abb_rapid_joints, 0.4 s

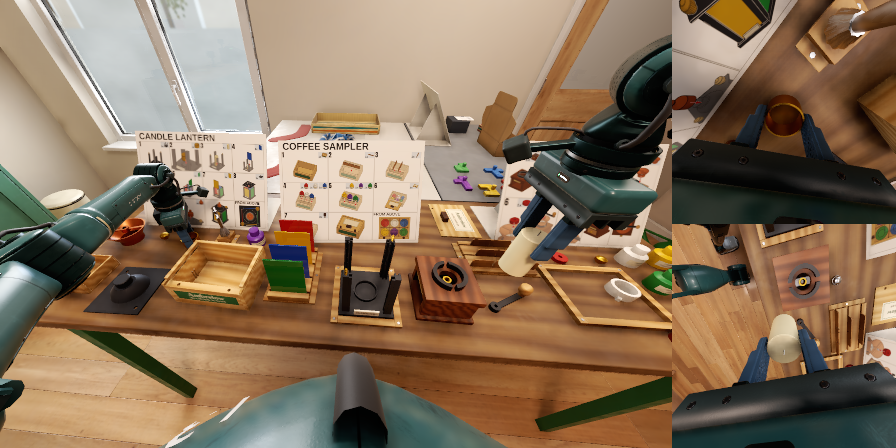R joints 98 64 -73 118 -75 109 -33, 373 -272 262, 1 0 -100, 100 0 1, 39. L joints 67 42 -58 38 -114 87 -68, 570 485 25, -1 1 -100, -87 -50 0, 46. Torso joints 385. Base. Camera 114 6 501, 76 5 -65, 7 -100 0
T_ROB_R: MoveAbsJ [97.6,63.6,-72.9,117.7,-75.5,109.1,-33.1], vmax, fine, tool0;
T_ROB_R: g_MoveTo 38.5;
T_ROB_L: MoveAbsJ [67.4,42.1,-57.8,38.3,-113.7,87.1,-68.1], vmax, fine, tool0;
T_ROB_L: g_MoveTo 46.4;
Set_torso [384.8];
Set_base [0.0,0.0,0.0];

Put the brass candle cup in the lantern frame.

T_ROB_R: MoveAbsJ [97.7,63.6,-72.9,117.6,-75.5,109.2,-33.1], vmax, fine, tool0;
T_ROB_R: g_MoveTo 0.5;
T_ROB_L: MoveAbsJ [73.7,44.9,-57.9,43.7,-113.3,95.6,-65.8], vmax, fine, tool0;
T_ROB_L: g_MoveTo 36.6;
Set_base [-0.1,-0.3,0.0];
